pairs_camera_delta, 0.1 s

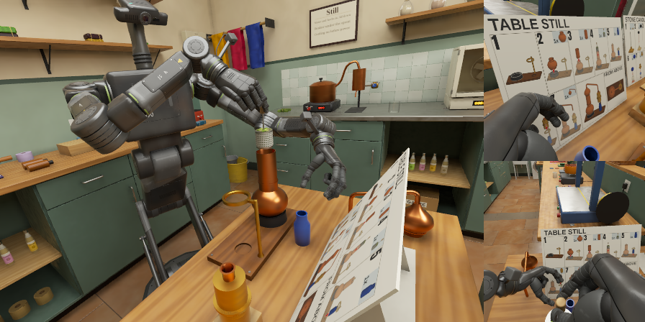R 55 -143 636, 56 63 54, 52 24 -82, 2, tips 16 34 124, 17 58 125, 6 45 63, -10 43 56, -22 42 51. L 202 75 630, -51 85 -11, -55 -23 80, 68, tips 15 -5 124, 24 -88 125, 6 -88 125, -10 -41 66, -21 -39 60. Base. Camera 446, -11 -94 -33

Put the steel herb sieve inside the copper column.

R: position x=+2 y=+9 z=+4 rotation rx=-2.4 ry=+0.5 rz=-0.6 grip=-2 thumb thumb_x=+1 thumb_y=+8 thumb_z=-2 index index_x=+1 index_y=-9 index_z=-3 middle middle_x=+0 middle_y=+0 middle_z=+0 ring ring_x=+0 ring_y=+0 ring_z=+0 little little_x=+1 little_y=-1 little_z=+0 | L: position x=+0 y=+0 z=+0 thumb thumb_x=+0 thumb_y=+0 thumb_z=+0 index index_x=+0 index_y=+0 index_z=+0 middle middle_x=+0 middle_y=-1 middle_z=+0 ring ring_x=+0 ring_y=+0 ring_z=-1 little little_x=+0 little_y=+0 little_z=+0
